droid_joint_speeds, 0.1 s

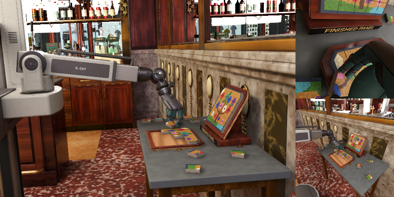R joints 1 81 85 -22 -65 63, 668 -58 53, -6 18 -98, 54 -82 -18, 36, tips 15 17 122, 24 68 123, 6 69 123, -8 28 65, -17 31 57. Torso joints 597. Base. Camera 313 -1484 410, 16 97 -16, 98 -17 -4

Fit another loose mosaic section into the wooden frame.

[0.22, 0.03, 0.077, -0.05, -0.80, 0.80, 0.77, 0.003, 0.010, 0.006, 0.000, 0.000, 0.000, 0.000, 0.000, 0.000, 0.001, 0.006, -0.012, 0.000, 0.000, 0.000, 0.000, 0.000, 0.000, 0.00]
